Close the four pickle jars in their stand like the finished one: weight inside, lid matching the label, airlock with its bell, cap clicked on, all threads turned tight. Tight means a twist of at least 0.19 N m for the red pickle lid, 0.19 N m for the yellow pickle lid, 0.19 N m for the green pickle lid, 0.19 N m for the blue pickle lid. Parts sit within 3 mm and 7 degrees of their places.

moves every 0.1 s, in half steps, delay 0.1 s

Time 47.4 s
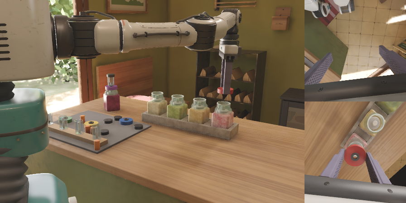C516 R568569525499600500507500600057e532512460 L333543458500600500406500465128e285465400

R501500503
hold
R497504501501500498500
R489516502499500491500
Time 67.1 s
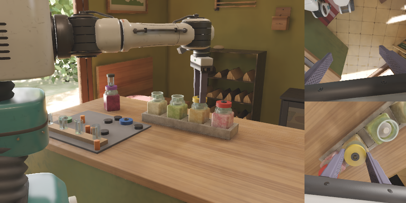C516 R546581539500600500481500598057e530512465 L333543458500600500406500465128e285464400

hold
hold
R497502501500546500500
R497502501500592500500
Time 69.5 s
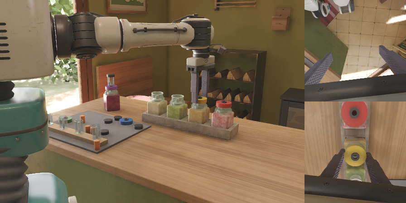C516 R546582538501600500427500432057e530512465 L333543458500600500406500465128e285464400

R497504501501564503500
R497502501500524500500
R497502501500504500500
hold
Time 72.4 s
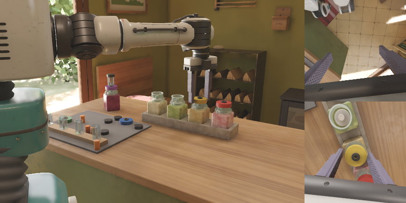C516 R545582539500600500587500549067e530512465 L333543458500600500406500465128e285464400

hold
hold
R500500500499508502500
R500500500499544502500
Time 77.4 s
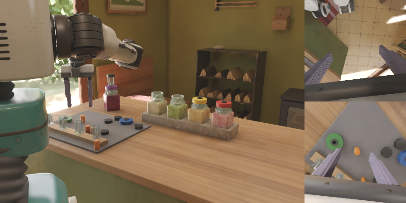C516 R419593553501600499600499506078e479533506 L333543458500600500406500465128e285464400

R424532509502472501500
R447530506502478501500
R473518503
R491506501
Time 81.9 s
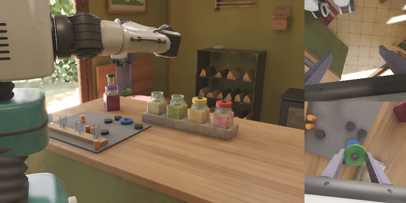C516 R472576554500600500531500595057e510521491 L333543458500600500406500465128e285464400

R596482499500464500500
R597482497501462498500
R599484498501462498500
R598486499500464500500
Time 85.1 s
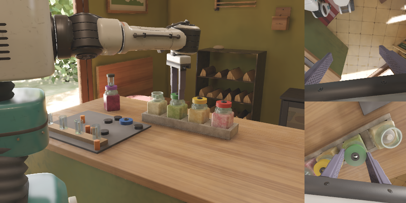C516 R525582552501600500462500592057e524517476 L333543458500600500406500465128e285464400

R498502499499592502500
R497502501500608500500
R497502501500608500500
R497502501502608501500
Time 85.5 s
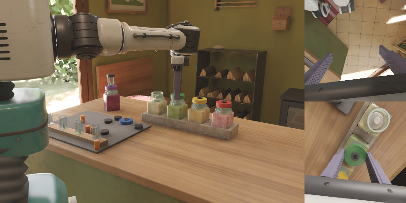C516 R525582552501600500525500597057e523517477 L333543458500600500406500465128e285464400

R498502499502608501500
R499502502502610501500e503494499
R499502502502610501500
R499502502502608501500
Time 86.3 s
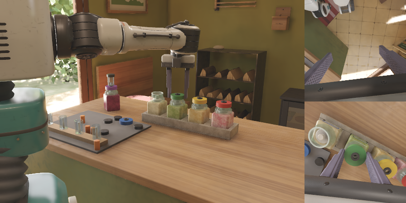C516 R525582552500600500594500467057e523517477 L333543458500600500406500465128e285464400

R500502500502610501500
R499502502500608500500
R497502501500608500500
R498502499501608498500
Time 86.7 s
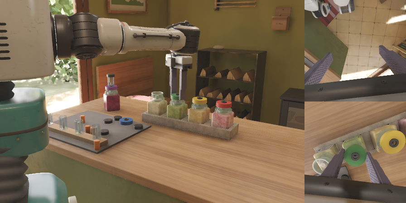C516 R525582552500600500539500408057e523517477 L333543458500600500406500465128e285464400

R500502500500608500500
R500502500502610501500
R500502500500610500500
R499502502500608500500
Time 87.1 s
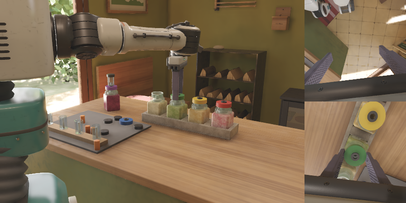C516 R525582552500600500459500409057e524517476 L333543458500600500406500465128e285464400

R499502502500600500510e501496498
R500502500500564500500
hold
hold
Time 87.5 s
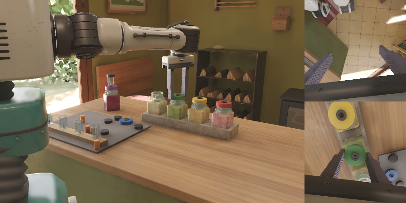C516 R525582552500600500415500447066e523517477 L333543458500600500406500465128e285464400

R500500500500492500500
R500500500500454500500
R500500500500414500500
R500500500500396500500
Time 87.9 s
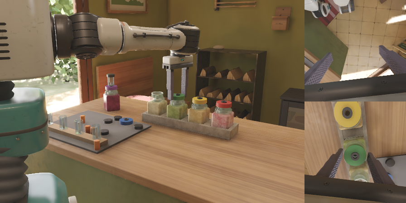C516 R524583552500600500430500429067e523517477 L333543458500600500406500465128e285464400

R500500500500392500500
R500498500500390500500
R500498500500392500500
R500500500500392500500
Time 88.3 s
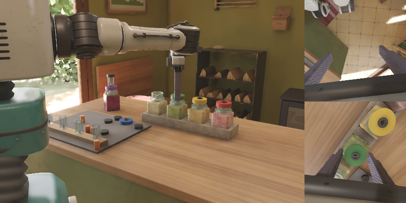C516 R524582552500600500505500400067e523517477 L333543458500600500406500465128e285464400

R502500501500392500500
R502500501500392500500
R500500500500392500500
R500500500500392500500
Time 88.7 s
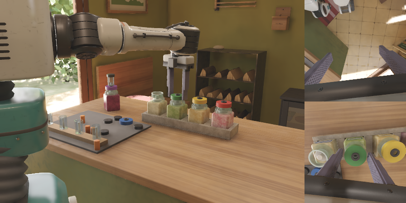C516 R525582552500600500576500435067e523517477 L333543458500600500406500465128e285464400

R500500500502392501500
R500500500500392500500
R500498500500392500500
R500498500500392500500e502494501
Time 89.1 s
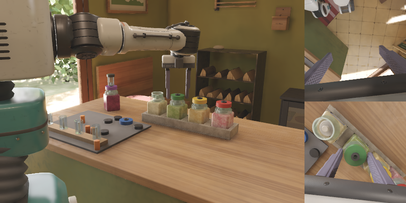C516 R524582552500600500599500512067e523518477 L333543458500600500406500465128e285464400

R500500500500398500500
R500500500500436500500
hold
hold
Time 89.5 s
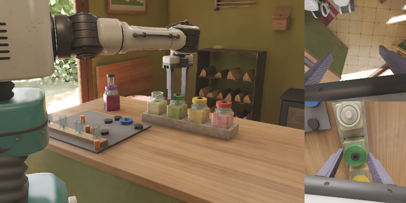C516 R525582552500600500576500565067e523517477 L333543458500600500406500465128e285464400

R500500500500500500479
hold
hold
hold
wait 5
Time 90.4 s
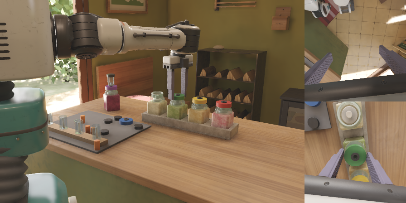C516 R525582552500600500576500566057e523517477 L333543458500600500406500465128e285464400

hold
R500500500500508500500
R500500500500544500500
R500500500500584500500
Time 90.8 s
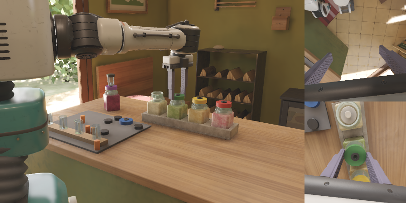C516 R525582552500600500580500560057e523517477 L333543458500600500406500465128e285464400

R500500500500600500500
R500500500500602500500
R498500499500604500500
R498500499500604500500
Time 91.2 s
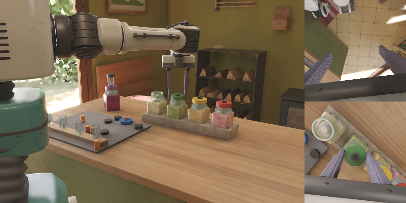C516 R525582552500600500599500490057e523517477 L333543458500600500406500465128e285464400

R498500499502604501500
R498500499502604501500
R500500500500604500500
R499500502499598502500
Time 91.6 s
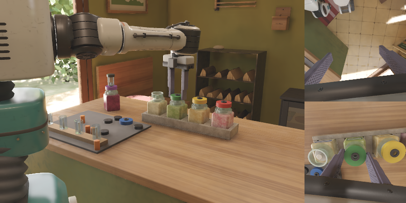C516 R525582552500600500563500422057e524517476 L333543458500600500406500465128e285464400

R497500501500562500500
R500500500500526500500
hold
hold
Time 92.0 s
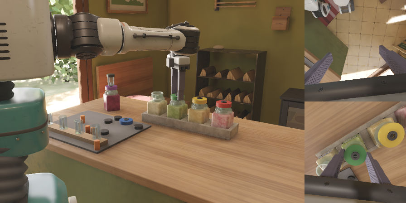C516 R524582552500600500532500405057e523518477 L333543458500600500406500465128e285464400

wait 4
R504500501
hold
hold
R504500501501506498521
hold
hold
hold
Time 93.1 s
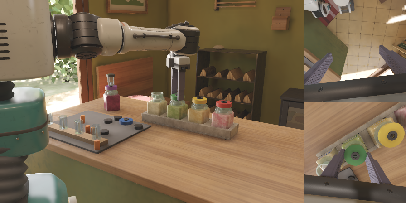C516 R525582552500600500531500405075e523518477 L333543458500600500406500465128e285464400

R498500499
hold
R500490500500498500500
R498468499
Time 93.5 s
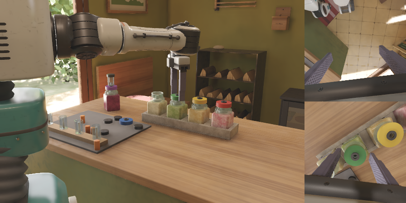C516 R525582552500600500530500405078e523518477 L333543458500600500406500465128e285464400

R485456499500490500500
R467456498500476500500
R449468501499466502500e498490506
R438484501499466502500
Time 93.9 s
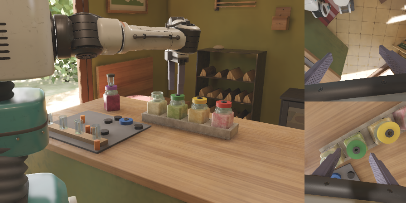C516 R521574552500600500539500408078e523516477 L333543458500600500406500465128e285464400

R434500500500466500500
R435512498500466500500
R435518498500466500500
R434524500500466500500
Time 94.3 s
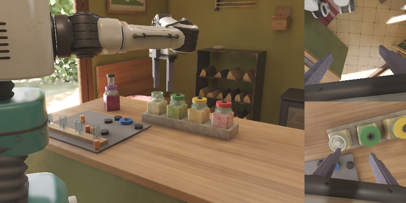C516 R507573552500600500562500421078e522516478 L333543458500600500406500465128e285464400

R436528500499466502500
R441530500499466502500
R441532500500464500500
R443534499500466500500
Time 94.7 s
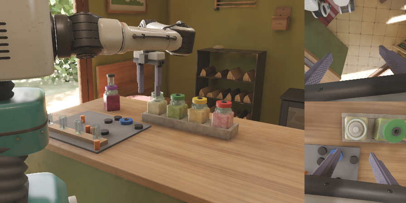C516 R493579552500600500580500440078e520518481 L333543458500600500406500465128e285464400

R445538499500466500500
R447542500500466500500
R449544501499466502500
R451546499499466502500
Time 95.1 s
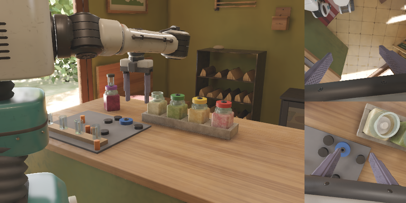C516 R481588551501600500593500464078e516522485 L333543458500600500406500465128e285464400

R460548500500468500500
R467546498500470500500
R477536498500478500500
R491516501
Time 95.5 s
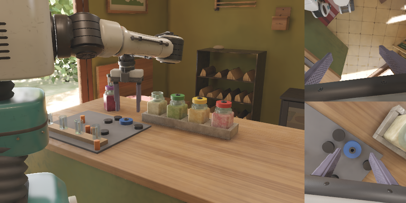C516 R472598551500600499599500488078e512526488 L333543458500600500406500465128e285464400

hold
hold
R500514500
R500532500
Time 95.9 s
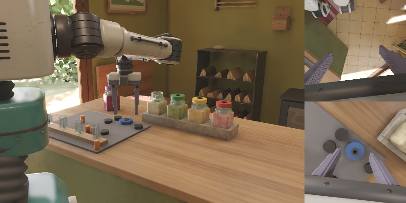C516 R470600551500600500600500492078e512527489 L333543458500600500406500465128e285464400

R500538500
R500534500
R500526500
R500516500
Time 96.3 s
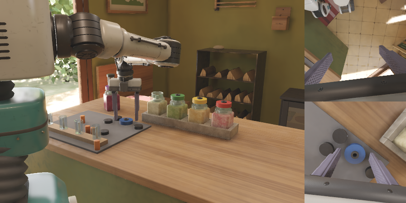C516 R470607551500600500600500492078e511529489 L333543458500600500406500465128e285464400

hold
hold
R500500500502500501473
hold
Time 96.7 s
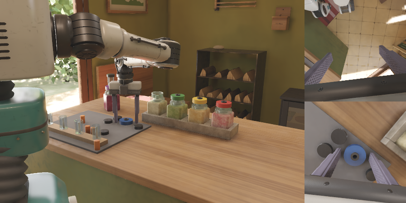C516 R470609551500600500600500492078e511530489 L333543458500600500406500465128e285464400

hold
hold
hold
hold
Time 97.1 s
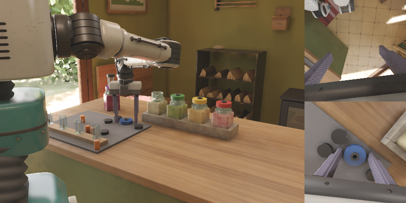C516 R470609551500600500600500492061e511530489 L333543458500600500406500465128e285464400

hold
hold
R500500500500500500493
R500500500500500500504
R497500501
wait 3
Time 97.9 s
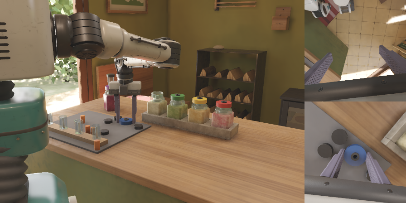C516 R470609551500600500600500492057e511530489 L333543458500600500406500465128e285464400

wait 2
R500478500500492500500
R502458501500482500500
R504446501500474500500
R506444502498468499500e506474500
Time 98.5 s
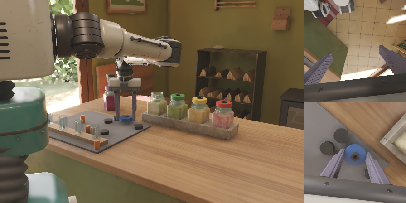C516 R470603552500600501600500501057e512527489 L333543458500600500406500465128e285464400

R511444504498464499500
R515446505500464500500
R519448505500464500500
R524448509500464500500
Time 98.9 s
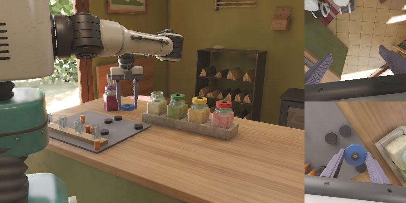C516 R473593552500600500597500524057e513523489 L332543458500600500406500465128e285464400

R528452512498464499500
R532456512498466499500
R536458513500466500500
R539462514500464500500
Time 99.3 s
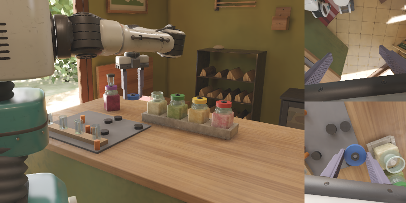C516 R479582555500600500587500550057e514520488 L333543458500600500406500465128e285464400

R543466518500464500500
R544470518500464500500
R549476518501464498500
R551478518501464498500
